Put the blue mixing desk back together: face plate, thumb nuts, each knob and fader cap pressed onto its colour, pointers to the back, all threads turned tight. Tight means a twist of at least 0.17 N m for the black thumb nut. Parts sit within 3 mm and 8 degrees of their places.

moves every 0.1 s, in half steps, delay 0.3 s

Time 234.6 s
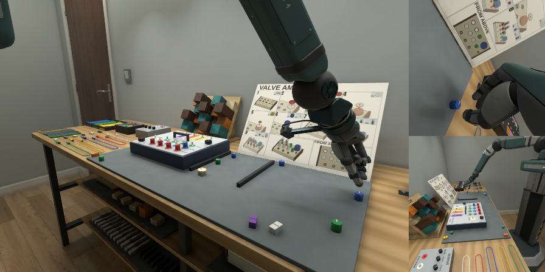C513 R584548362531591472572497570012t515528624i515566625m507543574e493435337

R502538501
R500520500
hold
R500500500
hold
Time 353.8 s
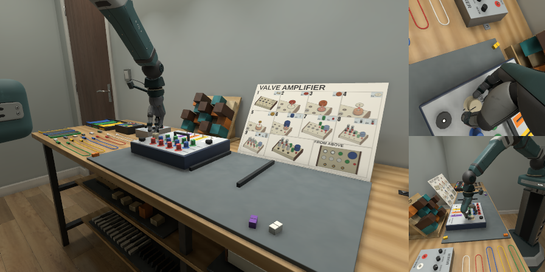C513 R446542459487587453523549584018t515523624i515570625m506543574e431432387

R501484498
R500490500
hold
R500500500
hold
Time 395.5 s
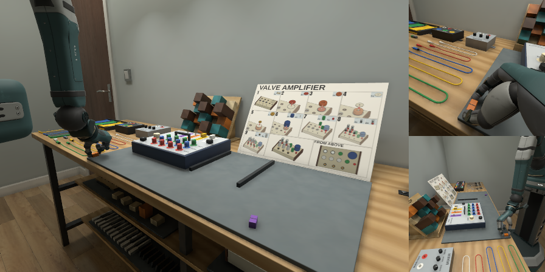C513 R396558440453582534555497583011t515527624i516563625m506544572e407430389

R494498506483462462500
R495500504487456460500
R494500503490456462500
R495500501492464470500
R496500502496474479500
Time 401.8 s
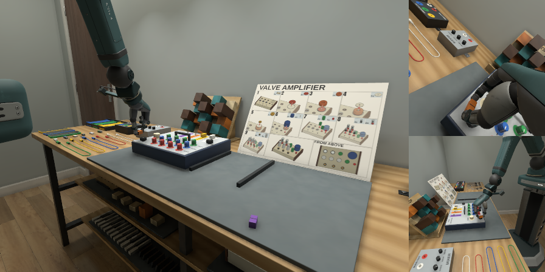C513 R438540453488599509541497591011t516526625i516560625m507544567e425413376

R616492531500518500500m500500498
R616494531501516498500
R611502528501514498500
R599510525501512498500
R569520517501508498500
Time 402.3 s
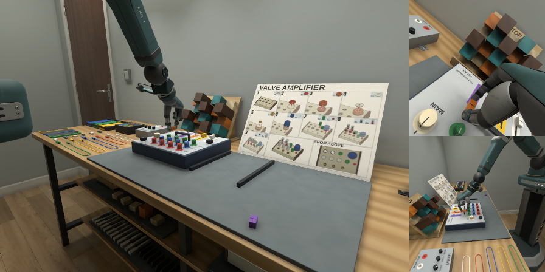C513 R469538462489599511556497583011t516526625i515561626m507545564e438420377

R539524509501504498500
R515516502t500508498i501492497
Rt500505499i501494498m500500501
Rm499500502
Rm499499503
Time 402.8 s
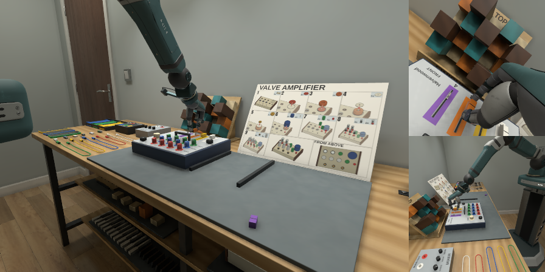C513 R488542468491599512562496578011t516526625i515561626m507545563e447430380

R502502501m500499503
R502504504
R503504506
R501506505
R501510503
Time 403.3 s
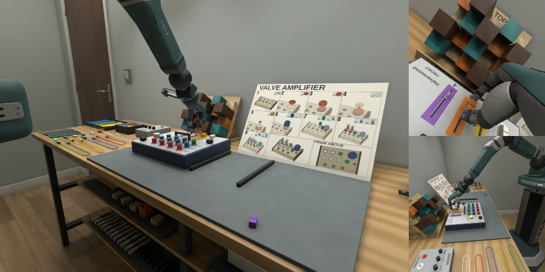C513 R488542468491599512562496578011t516526625i516561626m507543567e448431380

R500510500
R500512500
hold
Rt500508498i501493498
Rt500506499i500495499
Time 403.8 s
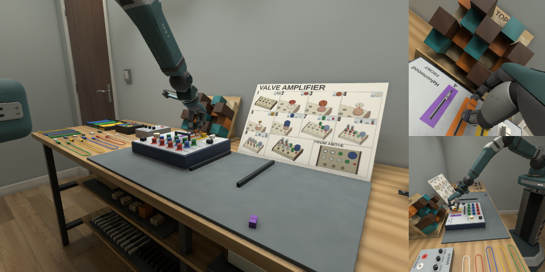C513 R489544469491599512562496578011t516526625i516560625m507543567e448433381

hold
Rt500504499i500496499
Rt500501500i500498500
Rt500499500i500501500
Rt500497500i500503500
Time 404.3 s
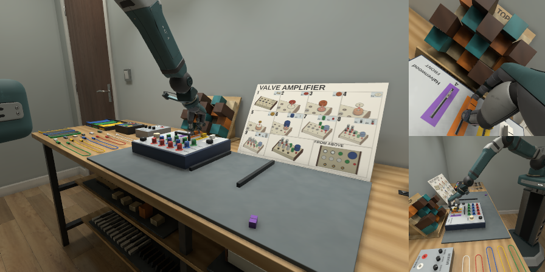C513 R488545468491599512562496578011t516526625i515561626m507543567e448433381

Rt500495500i500505499
Ri500509499m500500502
Rt499499500i499507500m500500505
Rt499503500
Ri500501500m499500505
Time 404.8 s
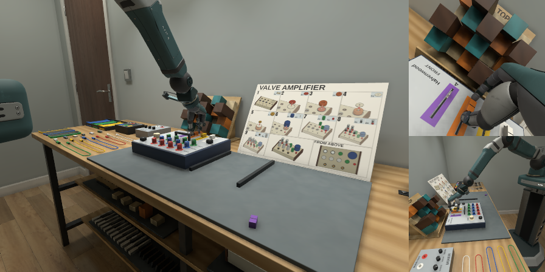C513 R489545468491599512562496578017t516522625i515564626m507544567e448433381

R500496500m499500502
R500492500m499500502
R501486498
R501484498
R500486500
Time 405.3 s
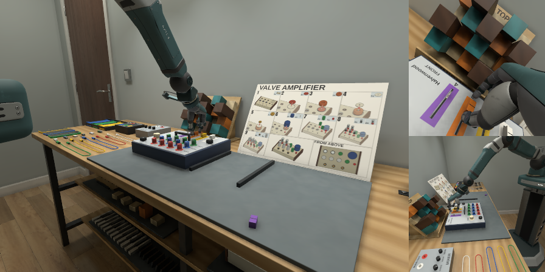C513 R489544469491599512562496578018t515523625i515570625m506543573e448433381

hold
R500496500
R500498500
hold
hold
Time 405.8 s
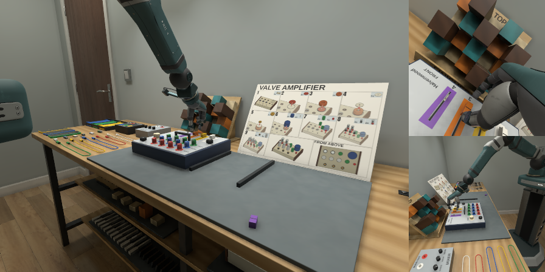C513 R489541468491599512562496578018t515524625i515570625m506543574e447431380

R500500500498498499500t500506500i500495500
R500500500497496498500
R497500501496492495500t500506500
R497500501494490494500t500506500i500495500
R498500499494490494500t500506500i500495500
R498500499495488493500t500505500i500495500
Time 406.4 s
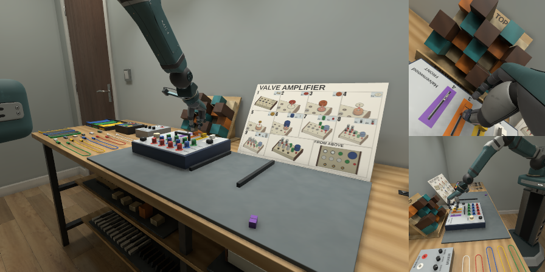C513 R489541468492599510560497580011t515528625i516566625m506543574e447431380

R497498501493488491500t500506500i500495500
R497498501492488493500t499506500i500495500
R497500501494490494500t500506500i501495500
R497500501496492495500t500506499i501494500
R500502500i501494500
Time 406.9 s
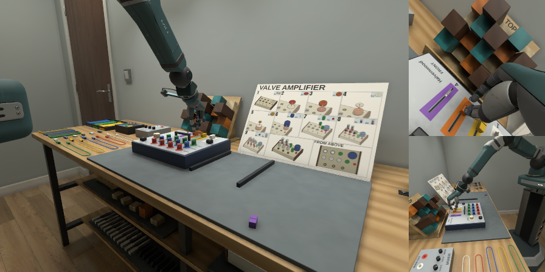C513 R488541468498600503550498587000t515537625i516559626m506543574e447431381

R500506500i500494500
R500510500t500505499i500495498
R500512500t500510497i501491496m501500498
R498518499t501515495i502487495m501500497
R498524499t500504499i500499500
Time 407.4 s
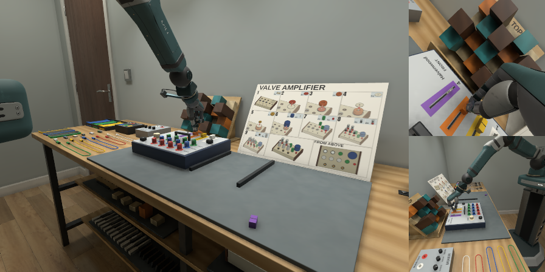C513 R488542468500600502547499588000t515541625i516553626m506543574e447432381

R501526498t500502499
R501530498m500500501
R499530497498498499500t501514496i502488496m500500499
R498530496t502516495i503486495m500500497
R500530496
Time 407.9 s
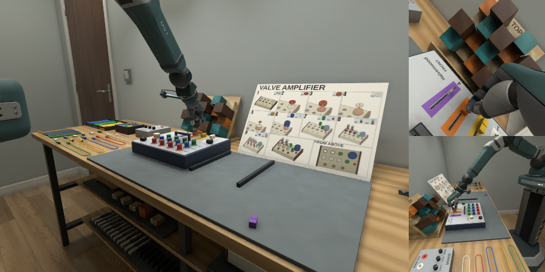C513 R488542468501600502547498588000t515541625i517551626m507543571e447432382

R503530495t502510497i501491497m500500497
R505530499499502502500t501502499i497499499
R506530501m500500502
R503530502t500507498i499494498
R499530502t500503499i500499500m500500504
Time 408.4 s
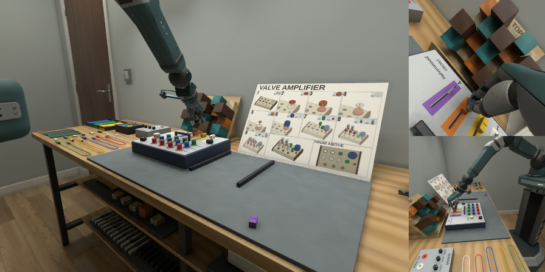C513 R488542468501600502547498588000t515542625i518551626m507543568e447432381

R498530499t500504499m500500503
R500530496t502512496i502492497m500500501
Rt502515495i502488495m500500497
Ri502487495
Rt502516494i502486494m500500497
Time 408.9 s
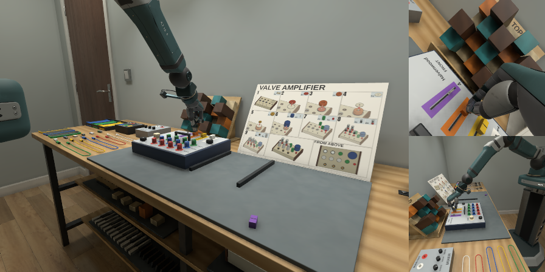C513 R488542468500600502547498588000t514540625i517551626m507543572e447433382

Rm500500497
R502526497i502487495
R502510497t501507497i500495498m499500500
R504492493t501491500i499510501m500500505
R508478475498502499500t501480500i498521500m500500506
R515466451500506500500t501480500i499521500m500500506
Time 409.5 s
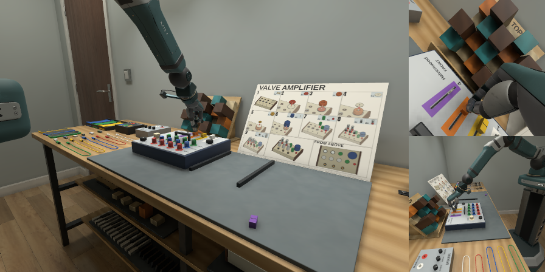C513 R488542468501600502547498588000t515541625i517551625m507543567e447432381

R522474420500510500500m500500502
R526488400500512500500m500500502
R530500390500514500500
R532504387500516500500
R533504385500516500500
